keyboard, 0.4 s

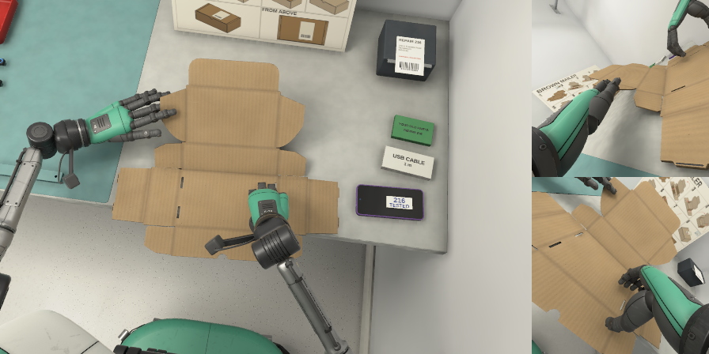R 12 994 271, 0 100 -1, -10 1 99, 71, tips 15 4 124, 21 89 125, 4 90 125, -13 90 122, -27 90 109. L -229 1005 469, 59 78 22, -72 63 -29, 29, tips 55 -104 75, 26 -144 95, 4 -152 104, -18 -145 97, -39 -121 88. Base. Camera 1829, 2 94 34, 100 -3 0

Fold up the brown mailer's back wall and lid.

R> d81 f1 w11 e1 L> z3 index 1 -1 0 middle 1 -3 -4
